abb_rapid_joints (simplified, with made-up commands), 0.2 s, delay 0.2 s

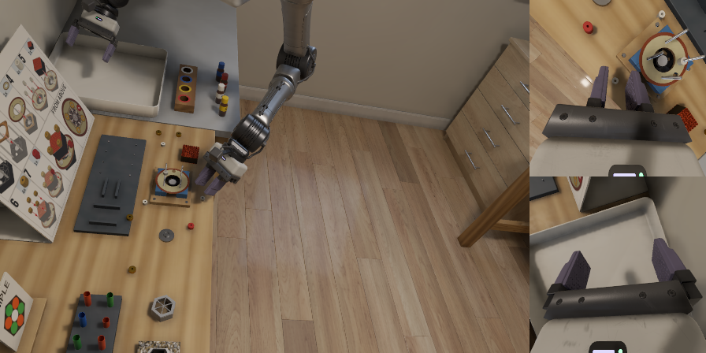R joints -62 -5 12 136 39 -33 123, 145 -258 927, 72 12 -68, 33 -92 19, 94. L joints -33 3 9 119 28 -50 148, 293 265 855, 63 -20 -75, -31 -95 0, 28. Torso joints 587. Base. Camera 930 567 1657, -68 -18 -71, -47 85 23
T_ROB_R: MoveAbsJ [-62.3,-5.2,12.0,136.1,38.6,-32.9,123.5], v10, fine, tool0;
T_ROB_R: g_MoveTo 94.0;
T_ROB_L: MoveAbsJ [-32.9,3.4,8.9,118.9,28.4,-49.9,148.0], v10, fine, tool0;
T_ROB_L: g_MoveTo 28.1;
Set_torso [586.7];
Set_base [0.0,0.0,0.0];

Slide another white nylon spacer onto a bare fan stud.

T_ROB_L: MoveAbsJ [-32.7,3.3,8.9,118.7,28.3,-49.8,147.9], v10, fine, tool0;
T_ROB_L: g_MoveTo 20.7;
Set_base [-0.2,-0.1,0.0];
